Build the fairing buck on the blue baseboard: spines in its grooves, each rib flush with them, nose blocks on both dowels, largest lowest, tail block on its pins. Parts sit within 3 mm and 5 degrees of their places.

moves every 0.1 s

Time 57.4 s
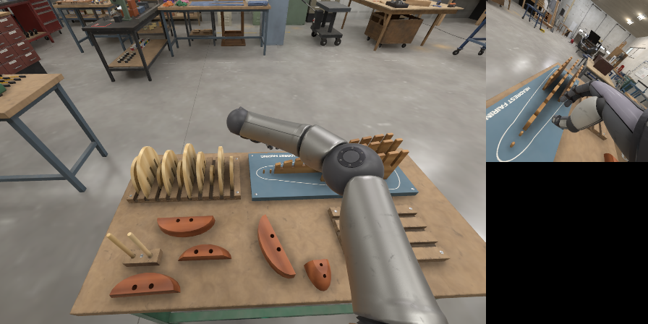C547 R527610374517594529598481504027t512520604i520559606m506559605r492534555e547560303

B499572501
B499572500
B498571501
B498570501
B499568501
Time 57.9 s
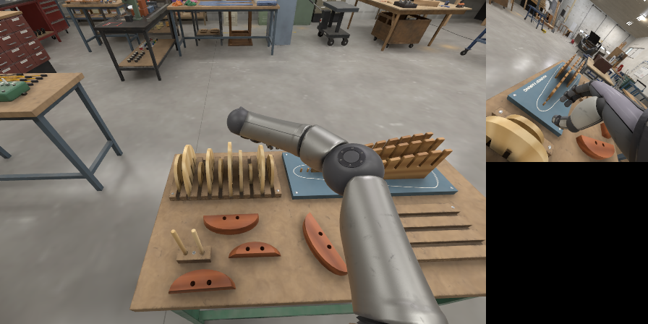C547 R527610374517594529598481504027t512520604i520559606m506559605r492534555e547560303

B499564500
B499559500
B499554501
B500548501
B500541500
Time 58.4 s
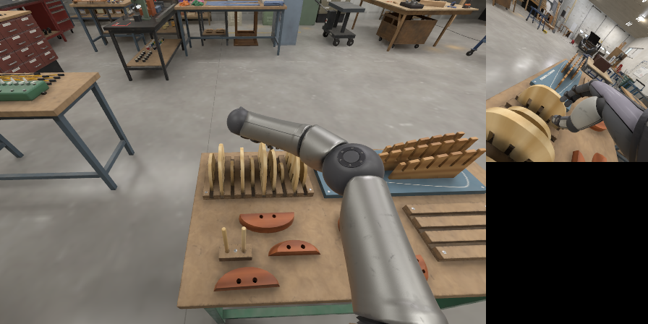C546 R527609374517594529598481504027t512520604i520559606m506559605r492534555e547560303

B499534500
B499526500
B500517500
B500509500
hold
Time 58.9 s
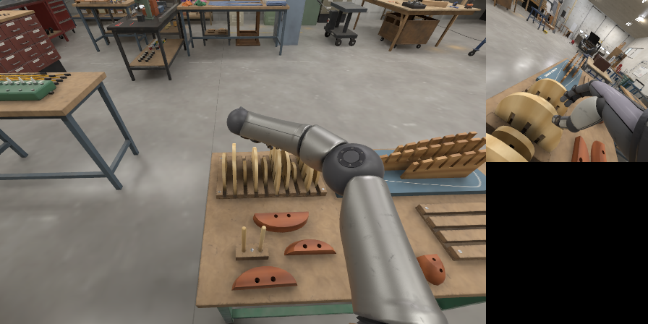C547 R527610374517594529598481504027t512520604i520559606m506559605r492534555e544560303

hold
hold
hold
hold
R502506503
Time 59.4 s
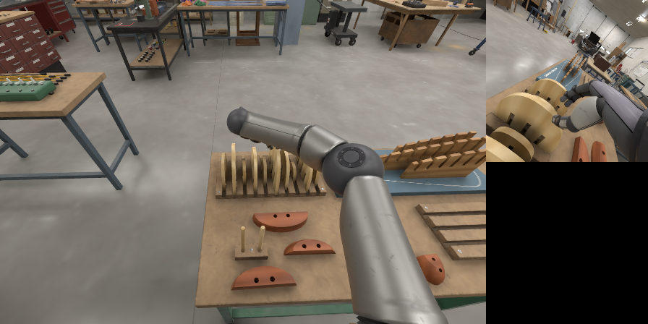C547 R527610374517594529598481504027t512520604i520559606m506559605r492534555e544560303

R505514506501500500500
R506522506
R503524504
R501522501
R499517499
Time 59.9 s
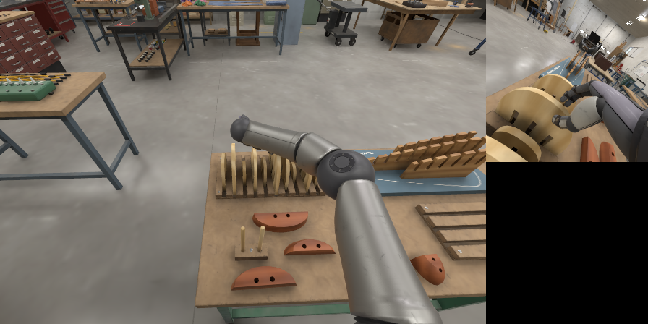C547 R529619376517594530598481503027t512520604i520559606m506559605r492534555e543564304

R499510499
hold
hold
Rt500504500i500494500m500496500
Rt500505500i500493500m500495500
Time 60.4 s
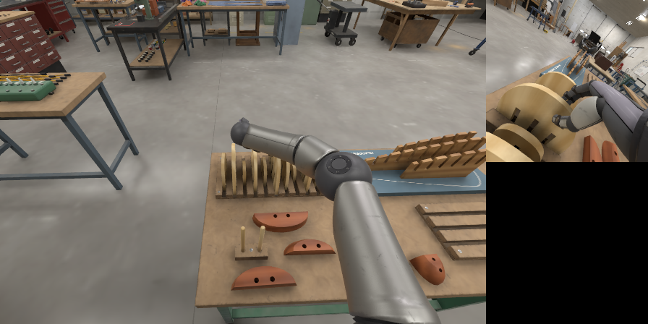C547 R529621377517594530598481503023t513521604i520556606m506557605r492534555e542566304

Rt500505500i500493500m500495500
Rt500504500i500493499m500495500
Rt500504500i500493499m500495500
Rt500504500i500494500m500495500
Rt500499500i500499500m500494500
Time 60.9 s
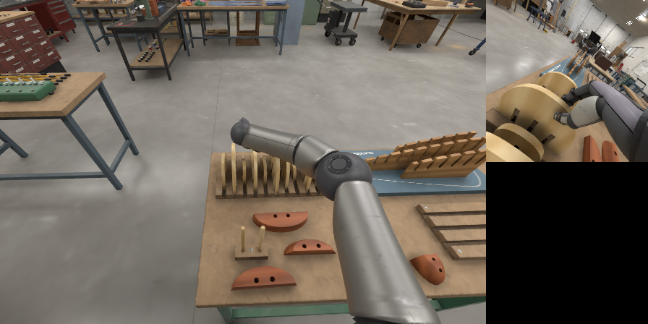C547 R529621377517594530598481503010t513526605i520548606m506549606r492534555e542566304

Rt500499500m500494500
Ri500501499m500494500
Rt500505499i499497499m500499499
Rt501513496i499494498m499497497r500500499
Rt502519494i498491497m499494496r500500497
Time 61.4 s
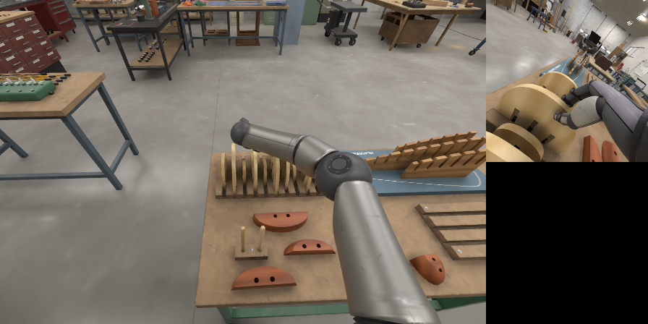C547 R529621377517594530598481503008t513526604i520547605m505547605r492534555e542566304

Rt502519494i498491497m499492496
Rt502517494
Rm499492496r500500498
Ri499490496r500500498
Rr500500498
hold
Rt501516495r500501498
R500493499
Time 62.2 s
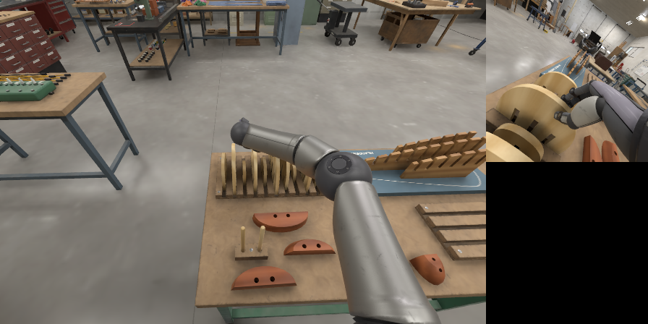C547 R529621377517594530598481503007t513527604i521546605m505546605r492534549e542566304

R500483499
R500471499t501517494r500501498
R499463498e504484497
R499453498e503481497
R499444498e502477495
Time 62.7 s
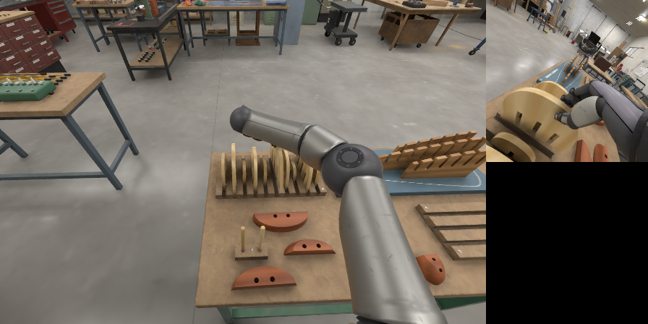C547 R529607376517594530598481503007t512526604i521546605m505546605r492535547e543560303

R501438499
R504437499e497468491
R513444499e503470490
R526455499
R542467499
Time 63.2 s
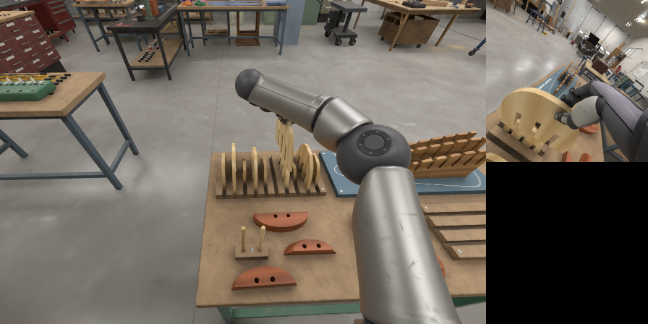C547 R535584377517594530598481503007t512526604i521546605m505546605r492535547e545548300

R554478500
R562484500t503517494r500501500
R564488499e540496487
R564488499e538499486
R564488499e535501486
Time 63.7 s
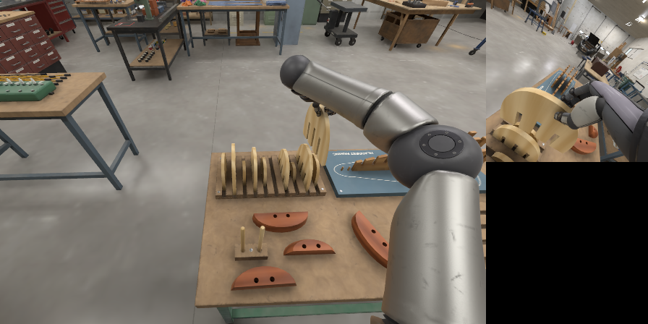C547 R561578377517594530598481504007t512526604i521546605m505546605r492536547e560545294

R564487499e530501486
R564488499e527502487
R564487499
R564488499
R560488499
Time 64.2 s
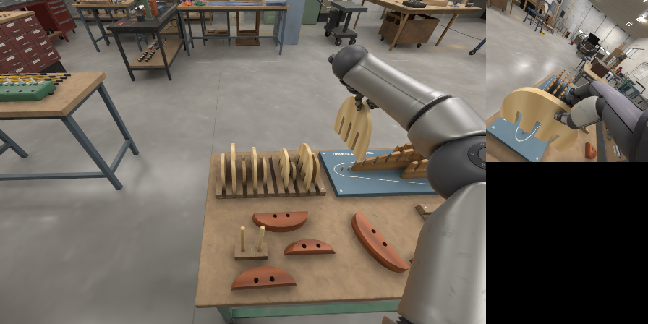C547 R589573378517594530598481504007t512526604i521546605m505546605r492536547e571545289

R553490499
R538491499501500499500t504517494i497490496
R521494499
hold
hold
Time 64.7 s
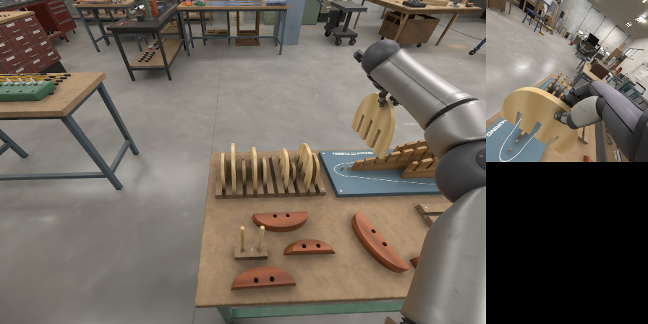C547 R602571378517594530598481504007t513526604i520546605m505546605r492536547e574546288

hold
hold
B500495500
B500487500
B500478500
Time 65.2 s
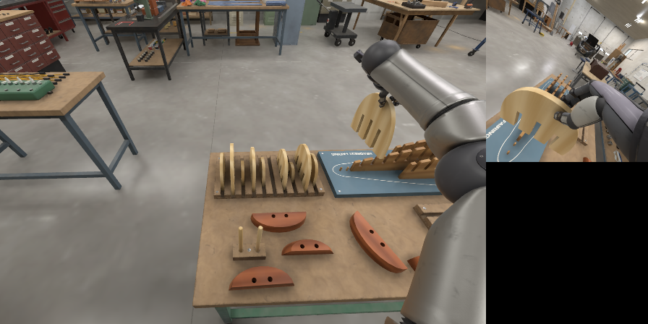C547 R603571378518594530598480503007t513526604i520546605m505546605r492536547e574546288

B501469500
B501460500
B501453500
Rm500494497 B500447500
B500441500
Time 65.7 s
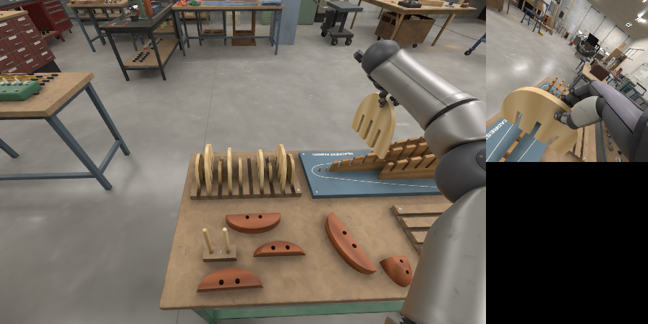C547 R603571378518594530598480503007t513526604i520546605m505546605r492536547e571546287

B501436500
B501433500
B501430500
B501429501
B501429501
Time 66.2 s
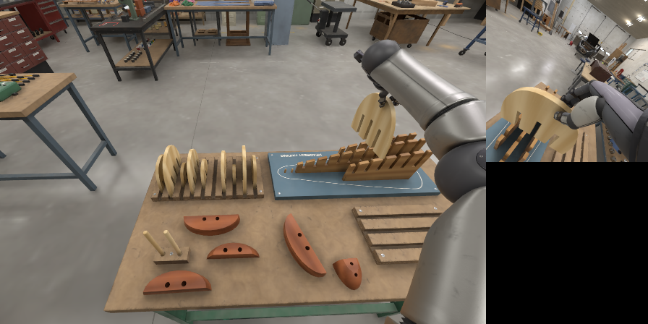C547 R602571378517594530598481503007t513526604i520546605m505546605r492536547e570546287

B501430500
B501432500
B501436500
Rt503517494i497489495 B500441500
B500447500
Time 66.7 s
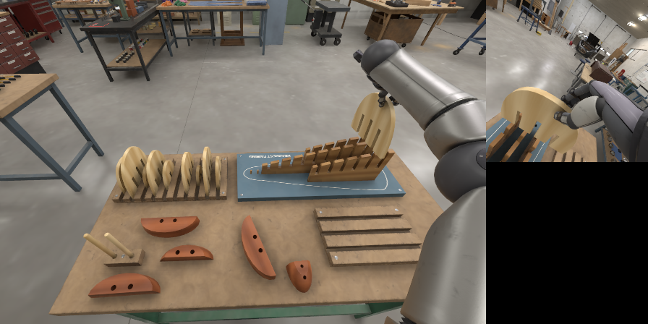C547 R602572378517594530598481503007t513526604i520546605m505546605r492536547e570546287

B501454500
B501461500
B500469500
B500478500
B500487500
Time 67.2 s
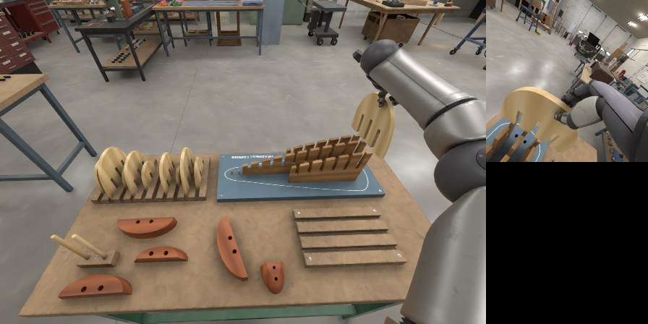C547 R602571378517594530598481503007t512526604i519546605m505546605r492536547e572546288

hold
hold
hold
hold
hold
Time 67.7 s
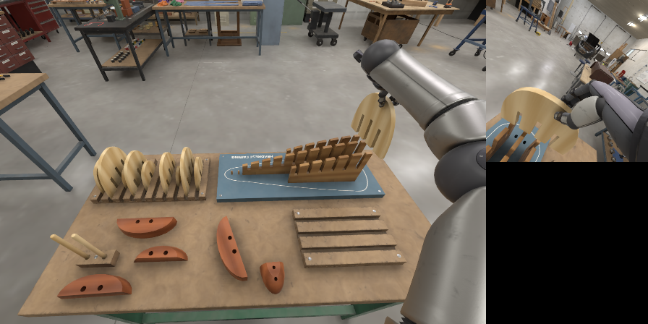C547 R602571378518594530598480503007t512526604i519546605m505546605r492536547e574546288

hold
hold
hold
R498498499501500500500
R500501499502501502500
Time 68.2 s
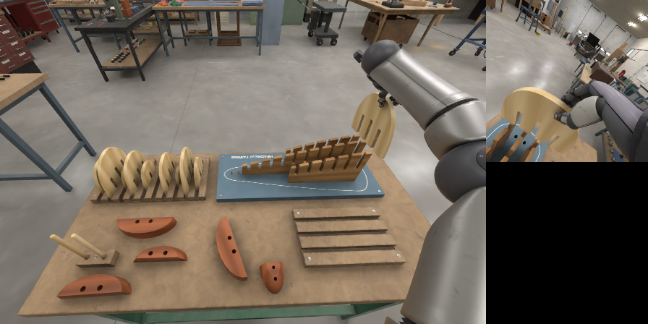C547 R602571378517594531598481503007t512526604i519546605m505546605r492536547e574546288

R501503500504501503500
R501505500505501504500
R501505500505501504500
R501504500505501505500
R500504500505501504500
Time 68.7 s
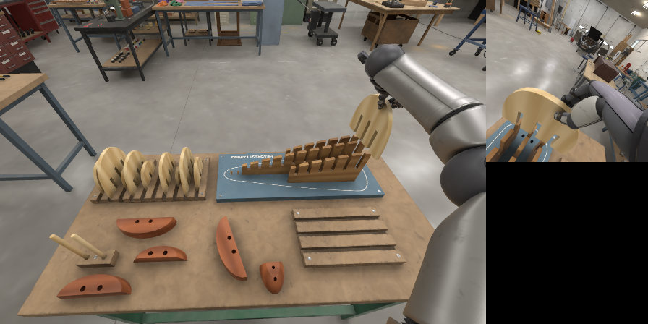C547 R603574379512592536599487501007t512526604i519546605m505546605r492536547e576547287

R499505499
R499505499
R499505499
R499505499
R499505498
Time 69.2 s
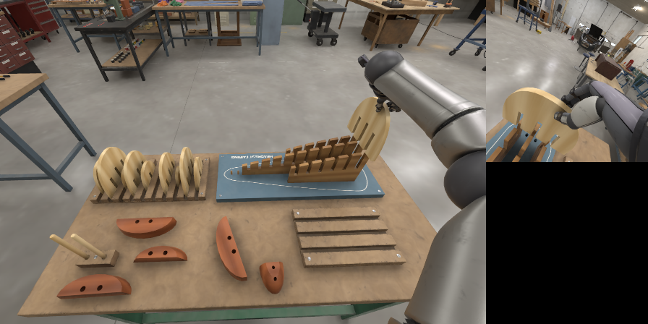C547 R603577379511592538599488500007t512526604i519546605m505546605r492536547e578548286

R499505498t502517494m500495498
R499505498
R499506498
R498505499
R499505499
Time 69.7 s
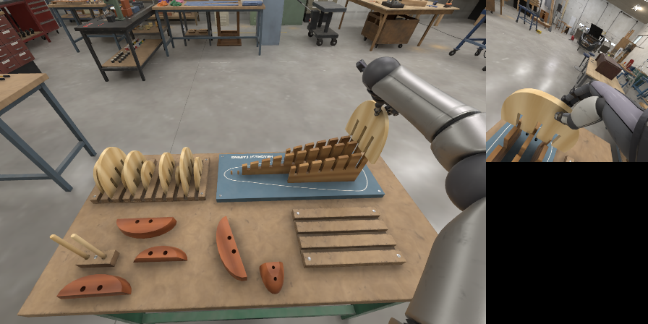C547 R603580379511592539599488500007t511527604i519546605m506546605r492536547e578549286

R499506499
R499498499
hold
hold
hold
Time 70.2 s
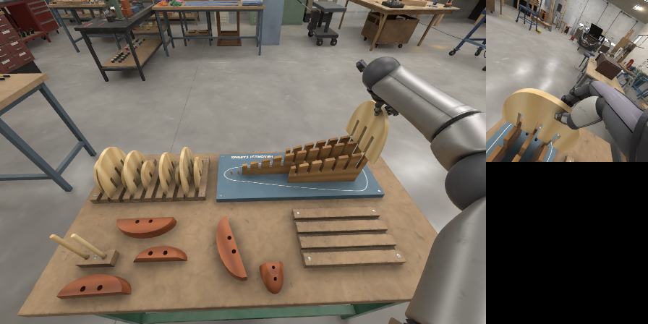C547 R603579379511592538599488500007t512527604i519546605m506547605r492536547e578548286

hold
Rt504517494
R499498498501501501500
R500497498503503501500
R500498498504504502500
R499500498
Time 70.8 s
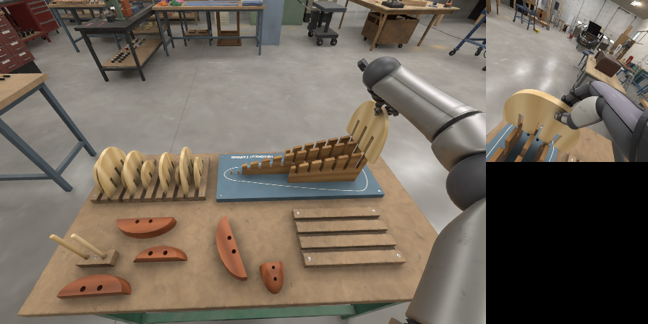C547 R603579379511591541599490496007t512527604i519546605m506547606r492536547e578548286

R499503498
R498504498
R499505499
R498505499
R499505499
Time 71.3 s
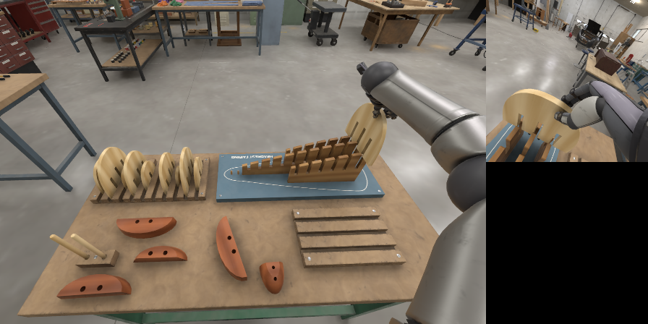C547 R603582379511591541599490496007t512527604i519546605m506547606r492536547e579549285

R499505499
R499505498
R499505498
R499505498
R499505499
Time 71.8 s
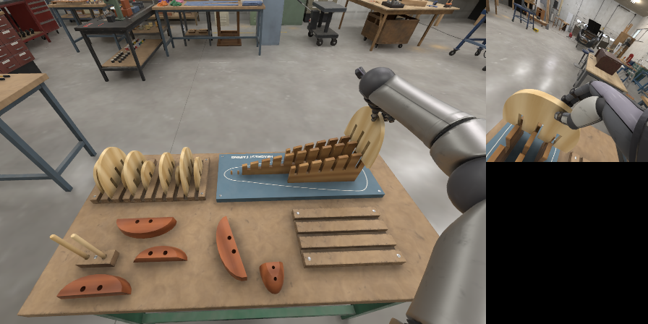C547 R603585379511591541599490496007t512527604i519546605m506547606r492536547e580550285

R499505499
R498505499
R498505498
R499505498
R499505498t505517495m499494497
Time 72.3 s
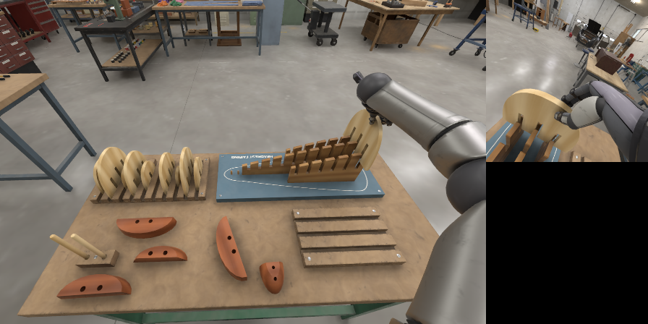C547 R603588379511591541599490496007t512527604i519546605m506547606r492536547e580551285

R499505499
R499504499
R499504499
R499505498
R499505498
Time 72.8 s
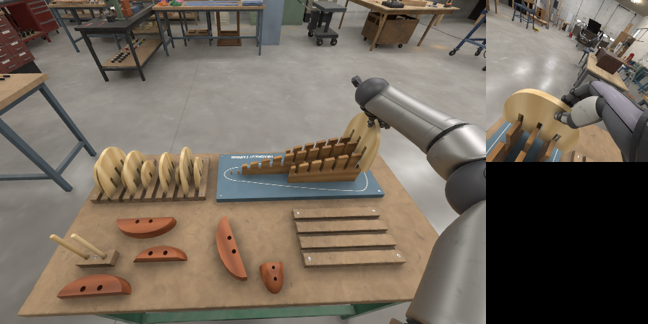C547 R603591379511591541599490496007t512526605i519546605m505547605r492536547e580552285

R499505498
R499505499
R498505499
R498505499
R498505499
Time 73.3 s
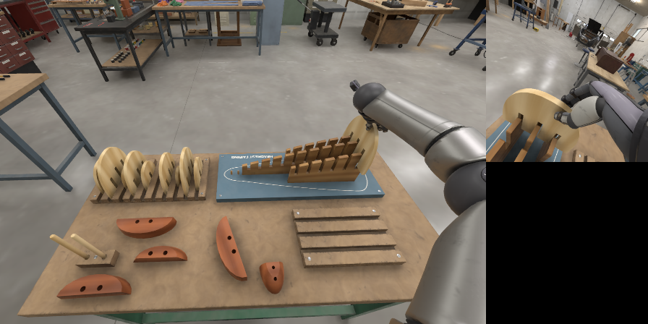C547 R603594379511591541599490496007t512526605i519546605m505547605r492536547e581553286

R499505499
R499504498
hold
hold
hold
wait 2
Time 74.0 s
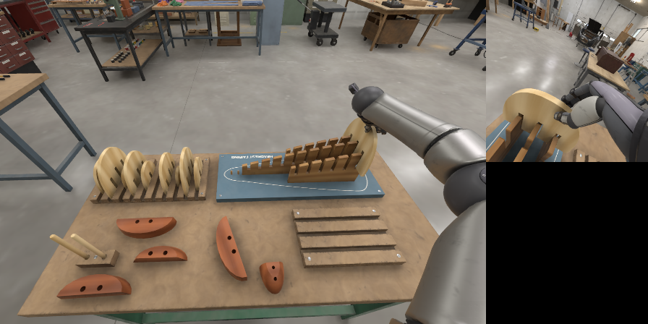C547 R603596379511591541599490496007t512526605i519546605m505547605r492536547e581553286

hold
R498497500
hold
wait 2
R499499498
R499500498501499500500
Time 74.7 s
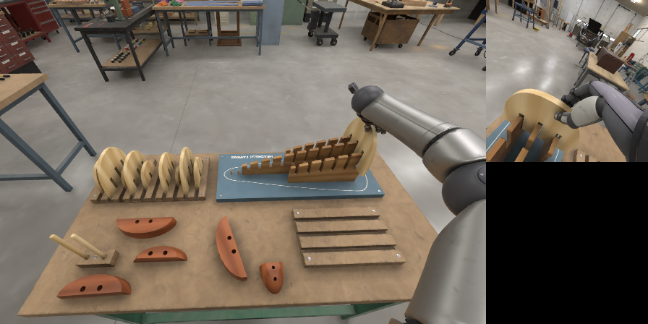C547 R603596379511591541599490496007t512527605i519546605m505547605r492536547e581553286

R499501497503499500500
R499501498
R499501498
R499501499
R499501499
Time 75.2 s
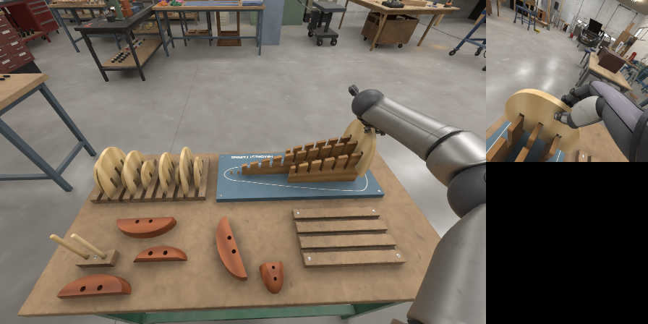C547 R603597379510590543599491497007t512526605i519546605m505546605r492536547e582553285

R500501499
R501500499
R501500498
R500500498
R499502498e503506500
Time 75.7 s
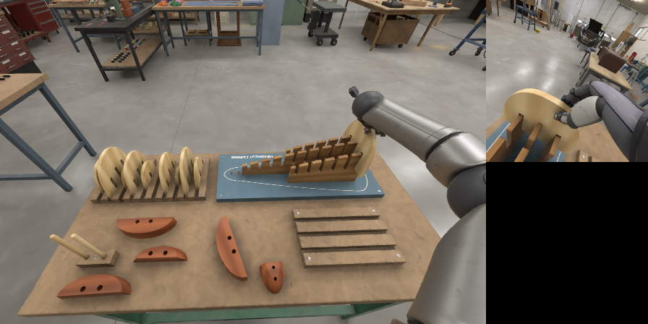C547 R604598379510590543599491497007t512526605i519546605m505546605r492536547e582554285

R499504499e502506501
R498505499
R498505499
R498503499500500500500
hold
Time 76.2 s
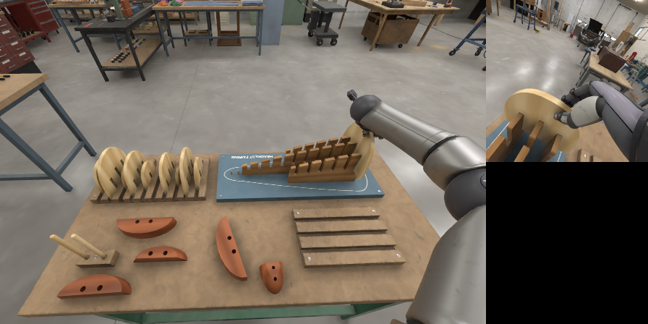C547 R603600379510590543600491496007t512526605i519546605m505546605r492536547e583556285

hold
hold
R499509498
R499519498
R499528498
R499530499
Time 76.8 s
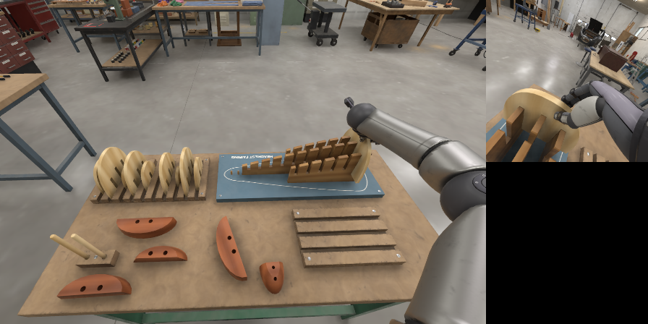C547 R603607379510590543600491497007t512526605i519546605m505546605r492536547e583557286

R499528499500500498500
R498525499500500496500
R498518499501500492500
R498513499501500489500
R498506499501500491500
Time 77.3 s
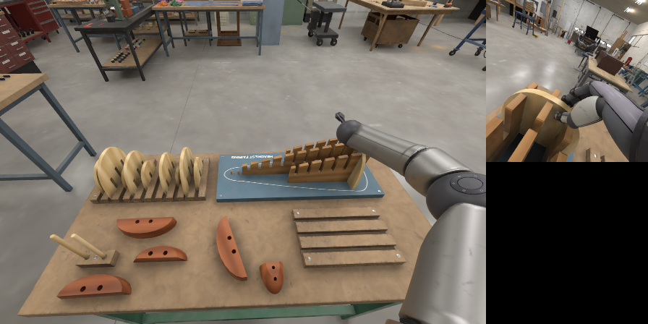C547 R603617379518588544598482497007t513526605i519546605m505546605r492536547e581561288

hold
hold
Rt503517494i498488494
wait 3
R499499499500500499500
R500499498
hold
hold
R500499499
hold
hold
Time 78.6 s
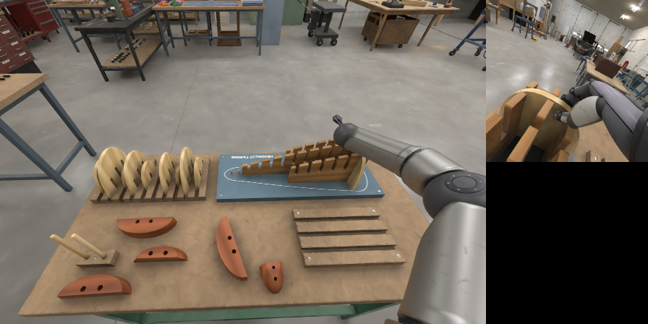C547 R604617379520588544598479497008t513526605i521547605m505547606r492536547e581561289

hold
Rt501508498i498493498m500497499
Rt500499500i500499500m500499500
Rt500499500i500501500m500502500
Rt500498500i500503500m500503500
Rt500497500i500504500m500504500
Rt500495500i500508500m500508500r500499502
Rr500498505
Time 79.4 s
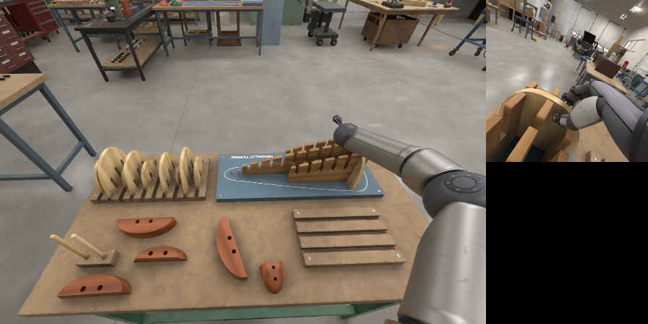C547 R604617379521588544598479497019t513521605i521553605m505553606r492536548e580561289

Rt500499500i499505500r500498506
Rt500502500r500499505
Rr500500504
R498493497r500500502
R497482494
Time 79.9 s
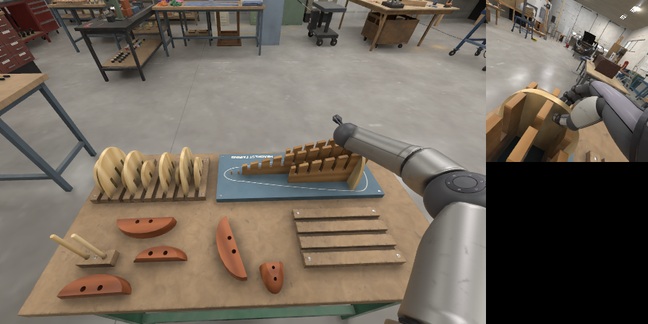C547 R603616379521588544598479497021t513522605i520556605m505556606r492534555e581561288

R495470493t500498500i500503500m500503500e508489490
R493462493r500500501
R481466494499500500500i500502500
R463477496498500500500
R445489498497499500500
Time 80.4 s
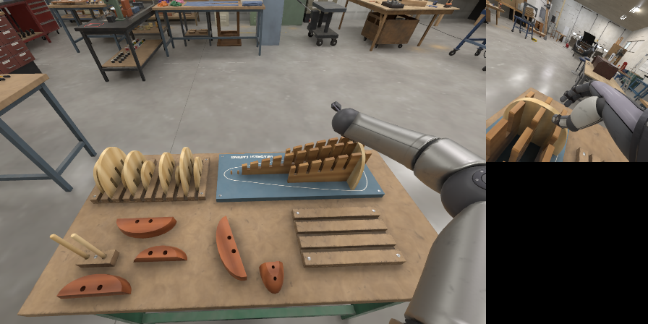C546 R595604377521588543598479497026t513520605i520559605m505559606r492534556e581555286

R435496498496499501500e479493514
R432498498496499501500e475494516
R432499497496499501500e473497517
R433499497496499500500
R432499497496499500500
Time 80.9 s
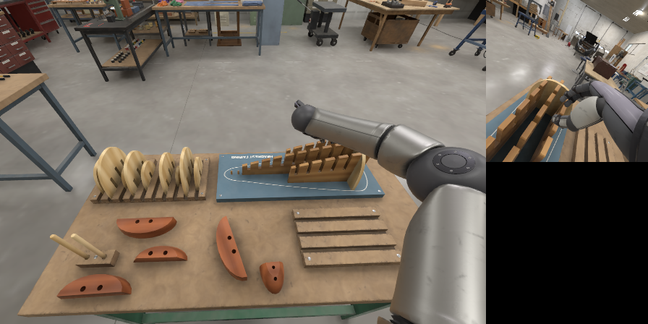C547 R567604376519591538598479500026t513520605i520559605m505559606r492534556e571553293

R432499497496499500500
R432499498497499501500e460501517
R432499498497499501500e458504516
R432499497496499501500e455505514
R434501497496499500500e453508512
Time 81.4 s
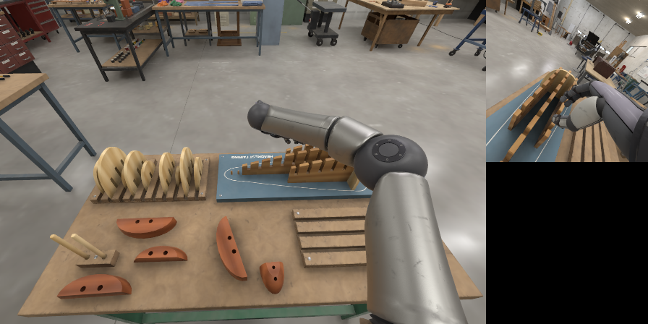C547 R538604375518593533598480502026t513520605i520559605m505559606r492534556e553553300

R437503497496499500500
R449511497497499500500
R465520498
R482522498
R493515499
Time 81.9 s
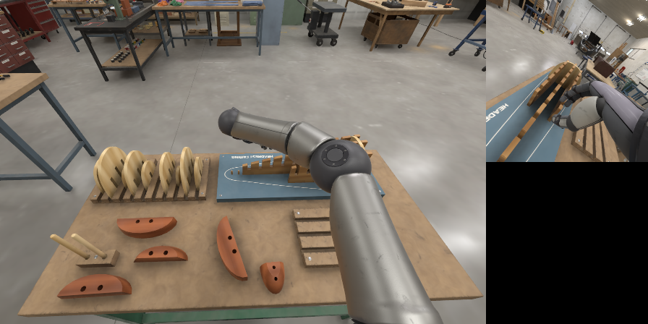C547 R521610374518594530598480504026t513520605i520559605m505559606r492534556e538558303

hold
hold
hold
hold
B500504500
B500510500
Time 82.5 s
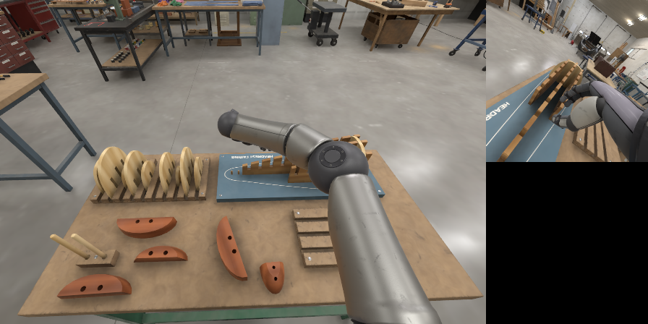C547 R521611374518594530598480504026t513520605i520559605m505559606r492534556e537559303

B500518500
B500526500
B500534499
B500541499
B500547500
